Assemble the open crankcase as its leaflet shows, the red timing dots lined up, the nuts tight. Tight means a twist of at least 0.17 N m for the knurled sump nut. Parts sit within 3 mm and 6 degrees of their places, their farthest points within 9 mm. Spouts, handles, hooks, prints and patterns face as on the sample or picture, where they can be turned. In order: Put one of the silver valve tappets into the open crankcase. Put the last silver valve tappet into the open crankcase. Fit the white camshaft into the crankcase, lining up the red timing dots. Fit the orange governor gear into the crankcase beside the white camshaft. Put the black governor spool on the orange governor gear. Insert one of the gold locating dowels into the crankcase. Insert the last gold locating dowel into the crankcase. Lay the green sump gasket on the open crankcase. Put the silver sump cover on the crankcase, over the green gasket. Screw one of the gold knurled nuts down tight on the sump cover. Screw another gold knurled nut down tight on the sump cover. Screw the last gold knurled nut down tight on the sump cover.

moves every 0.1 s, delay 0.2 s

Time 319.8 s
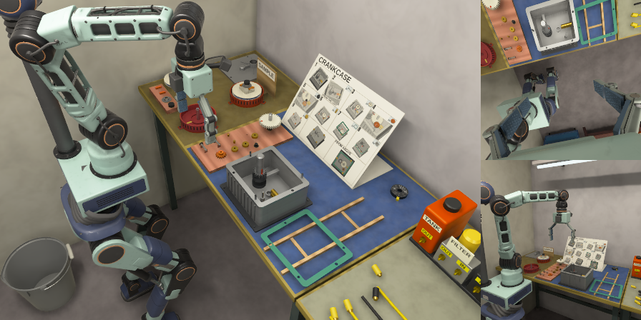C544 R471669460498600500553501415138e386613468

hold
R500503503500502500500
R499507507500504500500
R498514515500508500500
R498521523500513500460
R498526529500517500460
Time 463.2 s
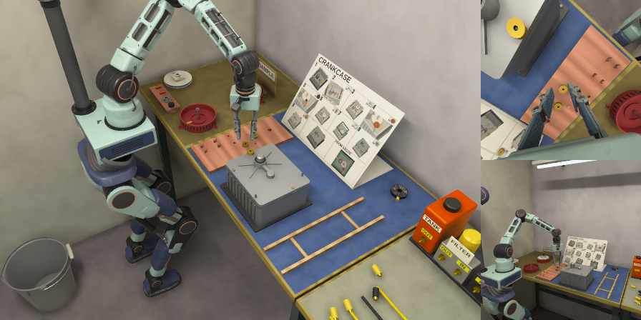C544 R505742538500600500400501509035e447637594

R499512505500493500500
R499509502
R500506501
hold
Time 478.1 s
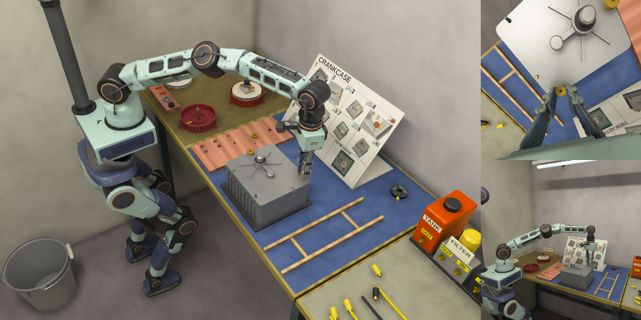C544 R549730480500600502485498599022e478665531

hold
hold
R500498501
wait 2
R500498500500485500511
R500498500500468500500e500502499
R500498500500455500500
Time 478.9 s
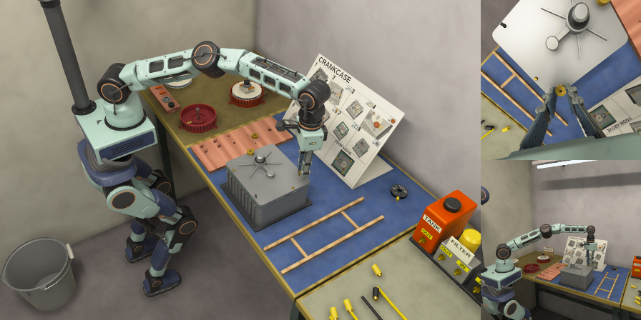C544 R549730480500600502490498599022e478665531

R500501500500448501500
R500500500500445501500
R499501500500445500500
R499500500500445500500
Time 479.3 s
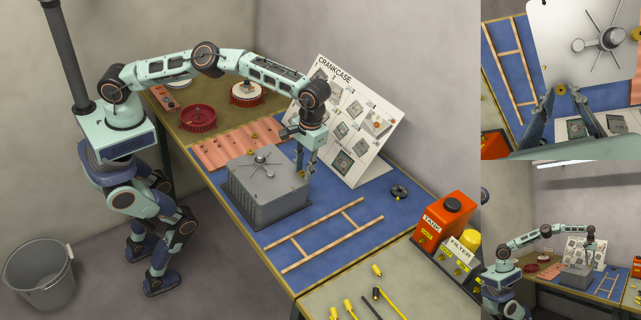C544 R549729480500600502434499575033e477665530

R500500499500445500500
R500500500500445500500
R500500500500444501500
R500500500500444501500e499501498
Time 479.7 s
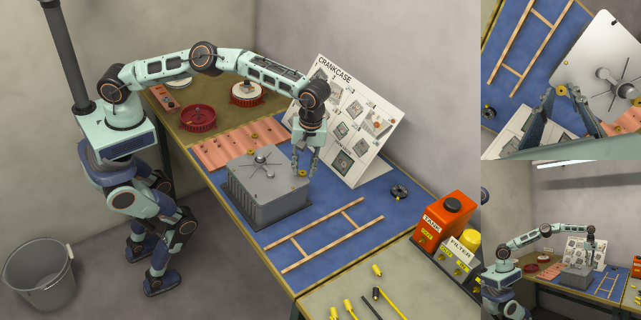C544 R549729480500600501400500503033e476663528

R500501499500444500500
R500501500500445500500
R500499500500444500500
R500499500500445500500
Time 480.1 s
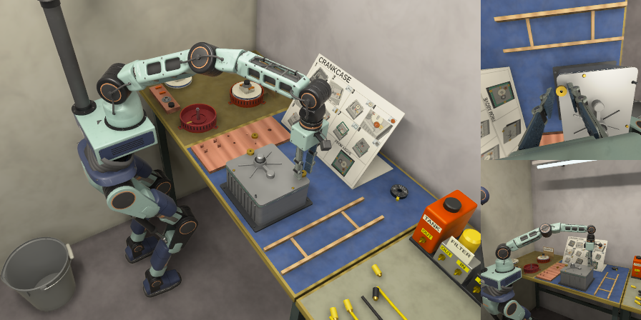C544 R549730480499600501430501428033e476662527

R500500500500444500500
R500500500500444501500
R500500500500445501500
R500500500500445500500
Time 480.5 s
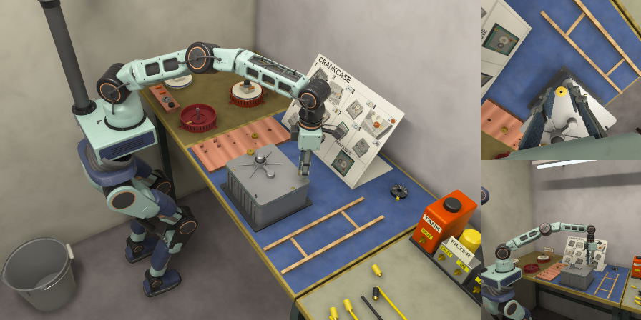C544 R549729480500600501507501400033e474660526

R499500500500445500500e498497500
R500500500500445500500
R501500501500444500500
R500500499500445500500
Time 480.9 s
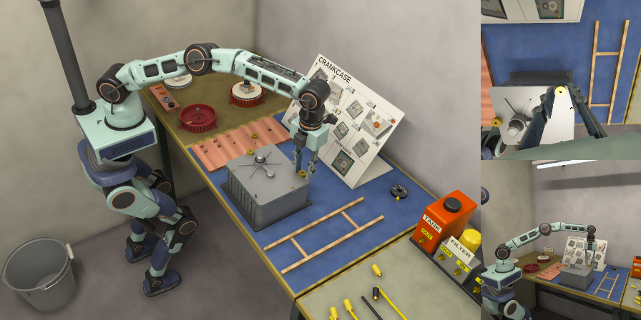C544 R548729480499600501578501437033e473660524

R500500500500445500500
R500500500500445500500
R500500500500446500500
R500500500500451500500
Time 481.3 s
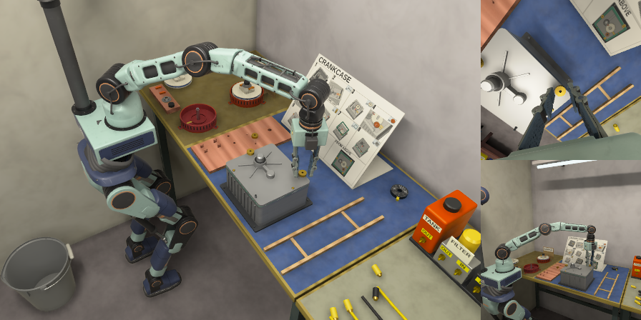C544 R549730480500600501599500515033e472659522

R500500500500463500481
R500500500500494500500
R500500500500523500500
R500500500500542500500
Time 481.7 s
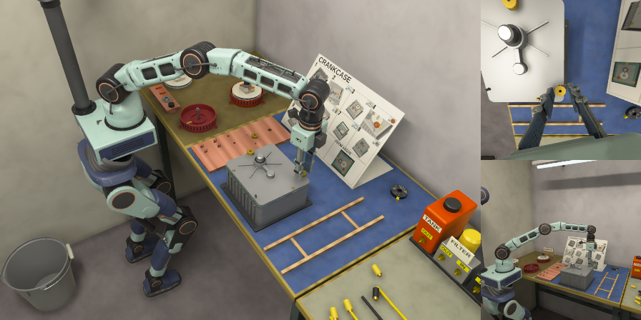C544 R549729480500600501566499575032e471658520

R501500501500552500500
R501500501500556500500e504502508
R501500501500556500500
R501500501500555500500
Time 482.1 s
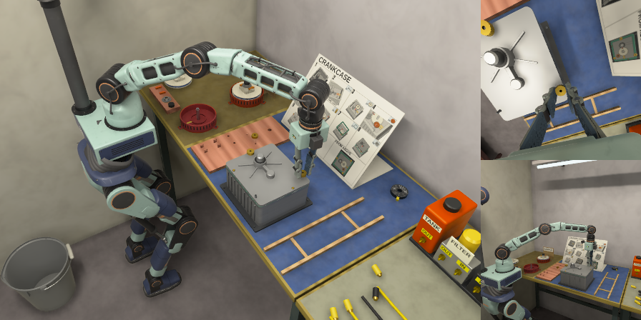C544 R548730480499600501595500531023e472659521

R501500501500555500500
R501500501500556500500
R502500501499556500500
R502500501499556500500
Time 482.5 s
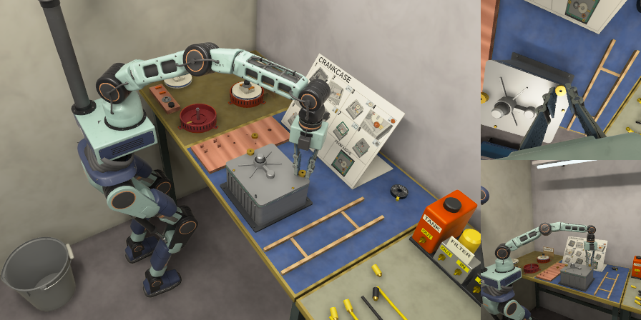C544 R548730480499600502587501451022e473659523

R502500501500556499500
R502500501499555499500
R502499501499555499500e504503508
R502499501499556499500
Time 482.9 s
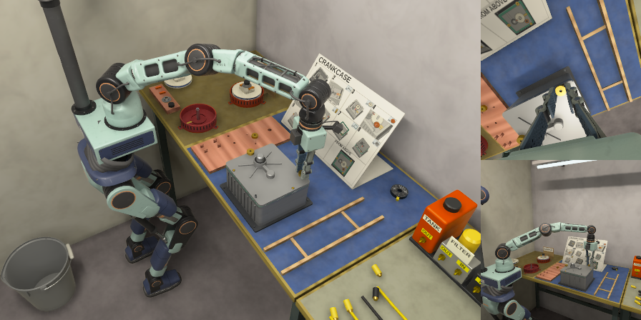C544 R548730480499600502522502403022e474661525

R502499500499556500500
R502499500499555500500
R502499500499555500500
R502499500499556500500
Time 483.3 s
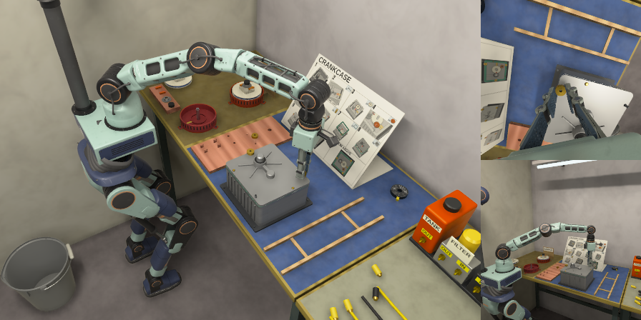C544 R548730480499600502443501418022e475662527

R502499500499555500500
R501499500499556500500
R501499500499556500500
R501499500499556500500
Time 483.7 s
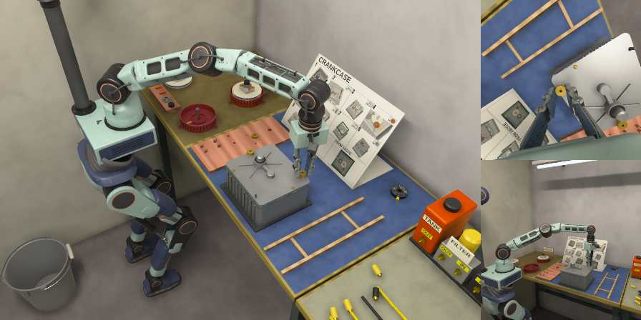C544 R548730480499600502401500486022e476663528

R501499500499556500500e504505505
R501499500500555500500
R501499500499554499500
R501499500499548499500
